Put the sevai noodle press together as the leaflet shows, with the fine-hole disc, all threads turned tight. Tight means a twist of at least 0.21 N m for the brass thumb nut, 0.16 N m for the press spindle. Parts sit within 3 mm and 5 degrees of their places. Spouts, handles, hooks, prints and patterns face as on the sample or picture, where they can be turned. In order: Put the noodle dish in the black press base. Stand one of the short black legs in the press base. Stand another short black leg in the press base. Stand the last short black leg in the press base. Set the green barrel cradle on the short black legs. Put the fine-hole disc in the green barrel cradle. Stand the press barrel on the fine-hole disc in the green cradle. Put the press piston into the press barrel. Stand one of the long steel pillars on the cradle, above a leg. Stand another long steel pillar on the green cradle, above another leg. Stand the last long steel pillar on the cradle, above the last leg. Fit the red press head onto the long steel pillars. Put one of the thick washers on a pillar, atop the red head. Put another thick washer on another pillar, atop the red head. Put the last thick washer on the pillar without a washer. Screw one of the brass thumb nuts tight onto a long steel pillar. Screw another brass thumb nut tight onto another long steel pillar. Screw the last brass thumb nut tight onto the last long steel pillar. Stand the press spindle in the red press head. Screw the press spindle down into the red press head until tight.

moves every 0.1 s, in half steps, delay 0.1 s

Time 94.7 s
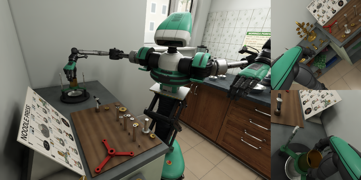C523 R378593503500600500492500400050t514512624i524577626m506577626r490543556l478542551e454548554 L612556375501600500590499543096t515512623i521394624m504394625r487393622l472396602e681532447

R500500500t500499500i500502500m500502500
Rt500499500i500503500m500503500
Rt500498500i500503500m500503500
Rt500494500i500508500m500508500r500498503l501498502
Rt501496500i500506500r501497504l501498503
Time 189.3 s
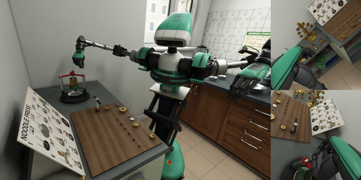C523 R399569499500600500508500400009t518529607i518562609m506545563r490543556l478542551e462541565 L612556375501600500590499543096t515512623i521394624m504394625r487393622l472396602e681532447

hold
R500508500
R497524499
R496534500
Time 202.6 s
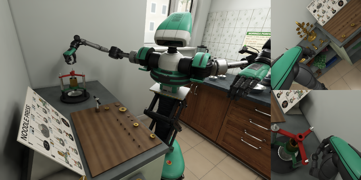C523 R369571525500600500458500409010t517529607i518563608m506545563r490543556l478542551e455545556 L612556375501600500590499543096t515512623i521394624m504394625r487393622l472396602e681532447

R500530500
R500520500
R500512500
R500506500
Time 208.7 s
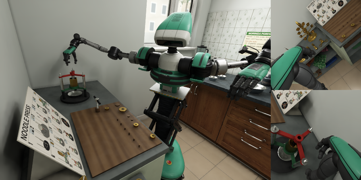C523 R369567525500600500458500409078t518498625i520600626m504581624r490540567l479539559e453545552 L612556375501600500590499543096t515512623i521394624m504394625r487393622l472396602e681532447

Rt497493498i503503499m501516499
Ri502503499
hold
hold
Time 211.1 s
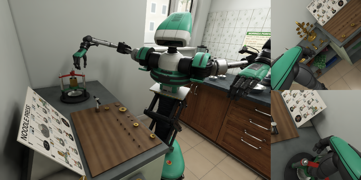C523 R403568495499600501461500408044t515517624i524576626m506576625r490540567l479539559e471535574 L612556375501600500590499543096t515512623i521394624m504394625r487393622l472396602e681532447

R588536427t500501500i500499500m501500500r500500499l500500501
R588534427t500506500i500497500m500497500r500500499l500500499
R588534427498498501500t499498501i500502501m500501501r500500501l500500501
R589534429498496501500i500502500
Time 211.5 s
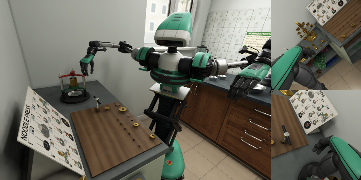C523 R421575480500600501462501407037t515521624i524573625m506574625r490540565l478539559e472533574 L612556375501600500590499543096t515512623i521394624m504394625r487393622l472396602e681532447

R589534429t500497500
R588534427499496498500
R588534425
R588534427500496500500
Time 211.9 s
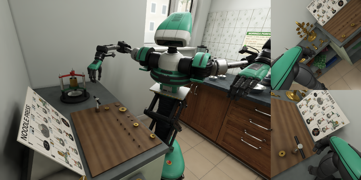C523 R438582465500600500465500406042t515518624i524575625m506575625r490540566l478539560e466535569 L612556375501600500590499543096t515512623i521394624m504394625r487393622l472396602e681532447

R589534429
R588534427
R588534427499498498500
R588534427499496498500
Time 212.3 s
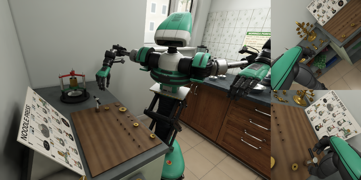C523 R456590451500600501466501406042t515518624i524575625m506575625r490540566l478539560e455547555 L612556375501600500590499543096t515512623i521394624m504394625r487393622l472396602e681532447

R588534427e459578396
R588534427498498501500
R590534426498496501500
R591534428
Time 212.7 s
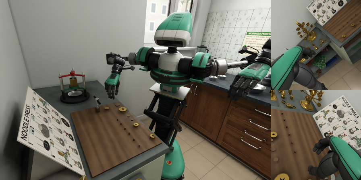C523 R473597436500600501469501405042t515518624i524575625m506575625r490540566l478539560e449562534 L612556375501600500590499543096t515512623i521394624m504394625r487393622l472396602e681532447

R589534429
R588534427500498500500
R588534427500496500500
R588534427
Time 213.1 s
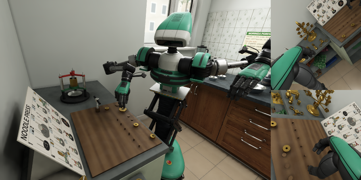C523 R489603423500600501470501405042t515518624i524575625m506575625r490540566l478539560e450572515 L612556375501600500590499543096t515512623i521394624m504394625r487393622l472396602e681532447

R589534429
R591534428498496501500e549526401
R589534429
R587536430
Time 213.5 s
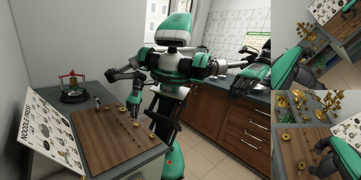C523 R507610408499600502472501404042t515518624i524576625m506575625r490540566l478539560e459580494 L612556375501600500590499543096t515512623i521394624m504394625r487393622l472396602e681532447

R586538431499498498500
R579542436
R559540451500498500500
R539536468498498501500
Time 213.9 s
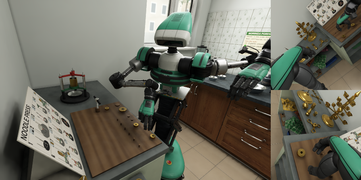C523 R525619393499600502474501403042t515518624i524576625m506575625r490540566l478539560e474585475 L612556375501600500590499543096t515512623i521394624m504394625r487393622l472396602e681532447

R518522486
hold
hold
R498500501
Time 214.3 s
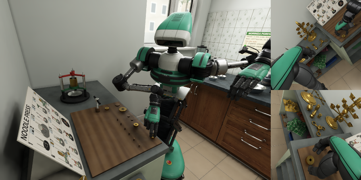C523 R529623390499600501475501403042t515518624i524576625m506575625r490540566l478539560e476586474 L612556375501600500590499543096t515512623i521394624m504394625r487393622l472396602e681532447

hold
R498508501
R498520501e497502503
R498532501t500506500i500494500m500494500e498504505
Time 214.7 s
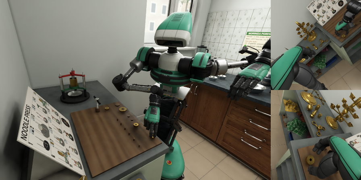C523 R529625390499600501475501403042t515518624i524576625m506575625r490540566l478539560e476586474 L612556375501600500590499543096t515512623i521394624m504394625r487393622l472396602e681532447

R499534498t500512500i500489500m500489500
R500526500t500512500i500488500m500488500
R500512500t500502500i500497500m500499500
Rt501504499i499499499m500499499r500500499l501500499
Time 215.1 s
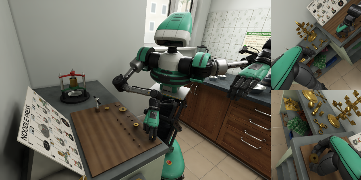C523 R529630390499600501475500403024t515527625i524566626m506566626r490540566l478539560e476587475 L612556375501600500590499543096t515512623i521394624m504394625r487393622l472396602e681532447

Rt501510497i499497499m500497498r500500497l501500497
Rt501513496i499495498m500494497
R500500500t501511497i499494498r500500497l501500497
Rt501512497i499492498m500493498r500500497l501500497
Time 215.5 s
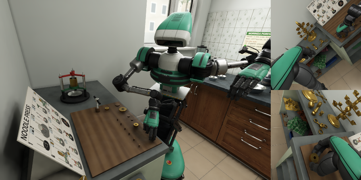C523 R529630390499600501475501403022t515529624i523567625m506565625r490540563l479539557e476588475 L612556375501600500590499543096t515512623i521394624m504394625r487393622l472396602e681532447

Rr500500497
Rr500500497l500500498
R500496500r500500497l500500498
R500490500
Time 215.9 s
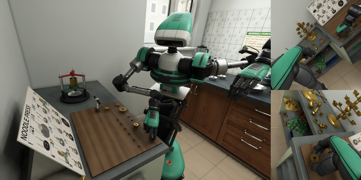C523 R529630390499600501475501403022t515528624i523566625m506565625r490540559l479539554e476588475 L612556375501600500590499543096t515512623i521394624m504394625r487393622l472396602e681532447

R500472500m500495498r500501498l500501498
R500448500
R486430508
R462424523r499501499l500501499
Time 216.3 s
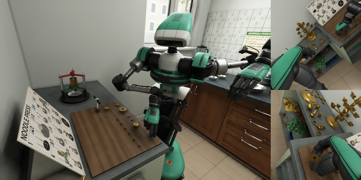C523 R528621390499600501475500403022t515528624i523566625m506565625r491540557l479540552e475585474 L612556375501600500590499543096t515512623i521394624m504394625r487393622l472396602e681532447

R433430537500502500500e446472536
R414440548e434472554
R404452554r500502499l500501499e432474570
R398460557e437478581
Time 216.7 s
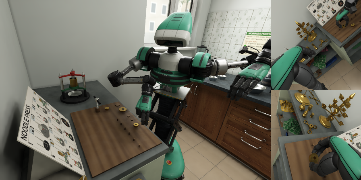C523 R513609399499600500474500403022t515528624i523566625m506565625r490542556l478541551e463580484 L612556375501600500590499543096t515512623i521394624m504394625r487393622l472396602e681532447

R396462558502502499500e442474588
R396464558e448472592
R398464557e455468593
R398464557501502502500e462466595
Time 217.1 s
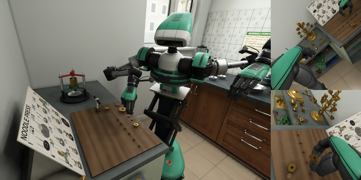C523 R492602410500600501473501404022t515528624i523566625m506565625r490543556l478542550e453575502 L612556375501600500590499543096t515512623i521394624m504394625r487393622l472396602e681532447

R398464557e469462596
R398464557e476460597
R398464557e485456596
R398464557502502499500
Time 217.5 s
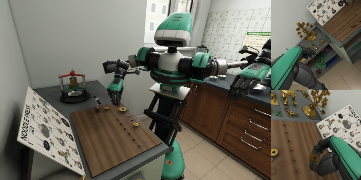C523 R475595420500600501472500404022t515528624i523566625m506565625r490543556l478542550e449569517 L612556375501600500590499543096t515512623i521394624m504394625r487393622l472396602e681532447

R398464557
R398464557500502500500
R398464557500502500500t500513496
R398464557
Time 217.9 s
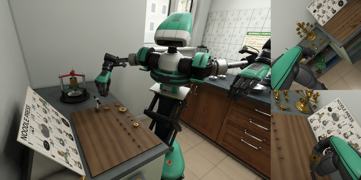C523 R452587434500600501471501404022t515528624i523566625m506565625r490543556l478542550e449558539 L612556375501600500590499543096t515512623i521394624m504394625r487393622l472396602e681532447

R398464557500502500500
R398464557
R400464556500502500500
R398464557
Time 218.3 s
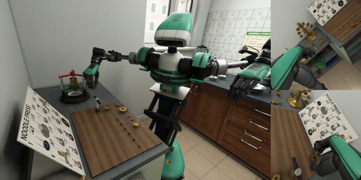C523 R432580445500600500470500405022t515529624i523566625m506565625r490543556l478542550e452551549 L612556375501600500590499543096t515512623i521394624m504394625r487393622l472396602e681532447

R398464557501502502500
R398464557
R401464558502502499500
R398464557500502500500
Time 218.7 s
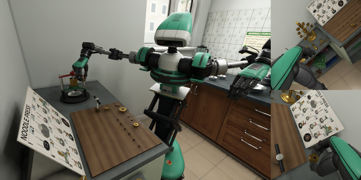C523 R411573457500600500469500405022t515529624i523566625m506565625r490543556l478542550e453548552 L612556375501600500590499543096t515512623i521394624m504394625r487393622l472396602e681532447

R400464556500502500500
R400464556501502502500
R398464557e482506458
R398464557501502502500e482506447
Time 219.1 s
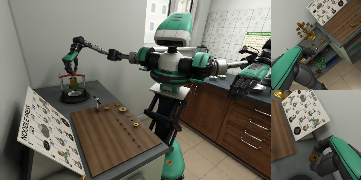C523 R391566469501600500468501405022t515529624i523566625m506565625r490543556l478542550e451550547 L612556375501600500590499543096t515512623i521394624m504394625r487393622l472396602e681532447

R396464556e478498429
R396468558501504502500
R408476550
R428490540503502501500
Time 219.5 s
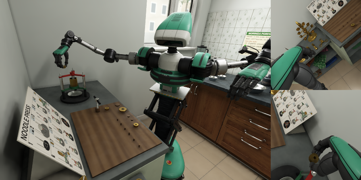C523 R374560480501600500466500406022t515529624i523566625m506565625r490543556l478542550e447549536 L612556375501600500590499543096t515512623i521394624m504394625r487393622l472396602e681532447

R441500530
R459510522
R481526511
R492530506
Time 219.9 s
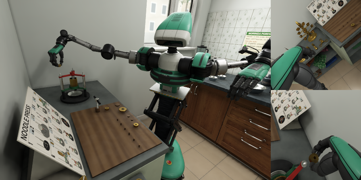C523 R364563485501600500466501406022t515529624i524566625m506565625r490543556l478542550e446539521 L612556375501600500590499543096t515512623i521394624m504394625r487393622l472396602e681532447

R496518502
hold
hold
R502498499
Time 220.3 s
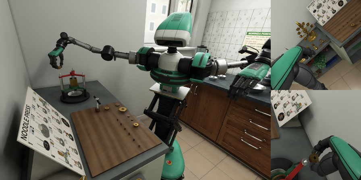C523 R363565486500600501466501406022t515529624i524566625m506565625r490543556l478542550e446541522 L612556375501600500590499543096t515512623i521394624m504394625r487393622l472396602e681532447

hold
hold
R499516503
R499532503t502512497i500493498m499494498
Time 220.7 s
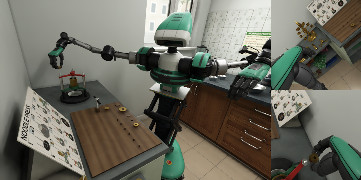C523 R364566486500600501466501406022t515529624i524566625m506565625r490543556l478542550e446542523 L612556375501600500590499543096t515512623i521394624m504394625r487393622l472396602e681532447

R499536503
R500528500
R500520500
R500512500
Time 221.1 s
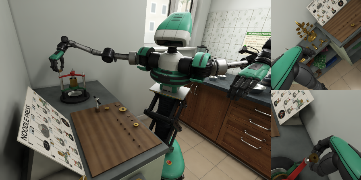C523 R363572486500600501466501406022t515529624i525566625m505564625r490543556l478542550e446547526 L612556375501600500590499543096t515512623i521394624m504394625r487393622l472396602e681532447

R500506500
R500506500
R501508502
R501508502
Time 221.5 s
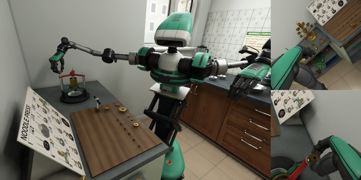C523 R363574486500600501466501406022t515529624i525566625m505564625r490543556l478542550e446548526 L612556375501600500590499543096t515512623i521394624m504394625r487393622l472396602e681532447

hold
hold
hold
R502508499t501520494i498490497m500491497l500500501
R502516499500506500500t502524492i498488496m500489496
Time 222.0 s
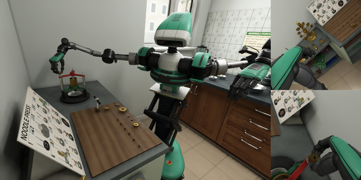C523 R363575486500600501466501406022t515529624i525566625m505564625r490543556l478542550e446549527 L612556375501600500590499543096t515512623i521394624m504394625r487393622l472396602e681532447

R500514500500534500500t501520494i498489497m500491497
R500506500499564498500t501516495i498491498m500493497
R502502499499584498500t501513496i499494498m500495498
R502502499500600500500t501511497i499494498m500496498
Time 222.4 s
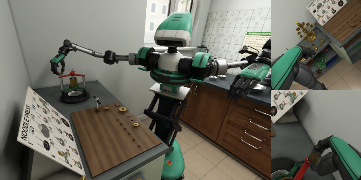C523 R363577486501600501441501419021t514529624i524565625m506564625r490543556l478542551e449553539 L612556375501600500590499543096t515512623i521394624m504394625r487393622l472396602e681532447

R502502499500610500500t502509498i499495499m500496499l501500500
R501502497500614500500e502496504
R501502497500616500500t502510498i499494499
R499502498500618500500t502509498
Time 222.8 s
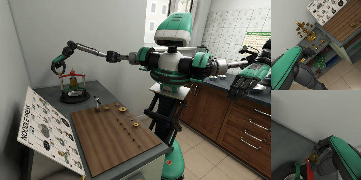C523 R363576486500600501402501480022t514529624i524566625m506565625r490543556l478542551e449553541 L612556375501600500590499543096t515512623i521394624m504394625r487393622l472396602e681532447

R499504498500618500500
R499504498499618498500t502509498i499495499
R499502498502600499500t501506499i499498499m500498499
R499502498502556499500t500501500i499500500m500501500
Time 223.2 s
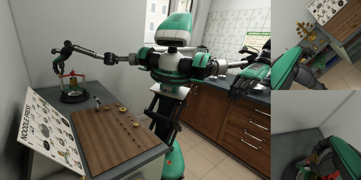C523 R364577486500600500417500556022t514528624i524565625m506564625r490543556l478542551e446554522 L612556375501600500590499543096t515512623i521394624m504394625r487393622l472396602e681532447

R500502500502502499500t501500500i500501500
R501502502499446498500t501499500i501502500m500501500
R501502502499408498500t501498500i501502500m500502500e508500599
R501500502499390498500t500498500i500503500m500503500
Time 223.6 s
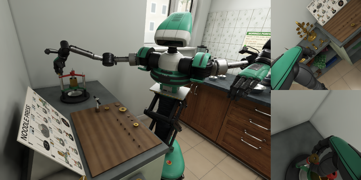C523 R363577486500600501413500549026t514526624i524567625m506566625r490543556l478542551e447555529 L612556375501600500590499543096t515512623i521394624m504394625r487393622l472396602e681532447

R503498501500384500500t500498500m500503500
R502496499500382500500r500499502l500499502
R500496500498382501500i500501500m500502500r500499504l501498503
R498496501497384499500t501499500m501501500l501498506
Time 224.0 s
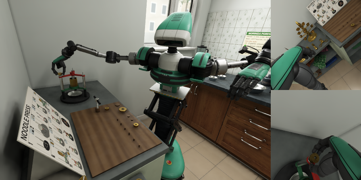C523 R364577486500600502404501473030t514524624i524570625m506569625r490542557l478541552e450552543 L612556375501600500590499543096t515512623i521394624m504394625r487393622l472396602e681532447

R497498503497390499500t501505500i500496500m501496500r500498508l501498507
R496498502497400499500l500499505
R496500502498410501500i500495500m500495500
R501498497498434501500t500505499i499498499m500498499r500500501
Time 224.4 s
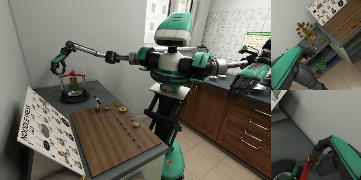C523 R363577486501600501439502421025t515527624i524568625m507567625r490540565l479539559e448553538 L612556375501600500590499543096t515512623i521394624m504394625r487393622l472396602e681532447

R503498497500466500500t501511497i499494498m500496498r500500498l500500498
R503498501500510500500t501516495i499493498m500495498r500500497l501500497
R501498502501552502500t502514495m500496498r500500497e511520571
R503498501501580502500t502515496i499492498m500495498r500500497l501501497
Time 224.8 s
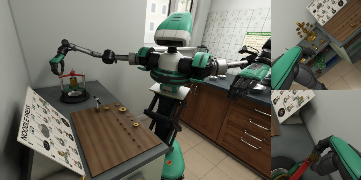C523 R363577486501600500462501408022t514529624i524566625m506565625r490540564l479539558e446551529 L611556375501600500590499543096t515512623i521394624m504394625r487393622l472396602e681532447

R504498498500598500500t503513496r500500497
R503498497500608500500t503513497r500500497l500500498
R503498497500614500500t503512497r500500497l500500498
R501498497500616500500l500500498
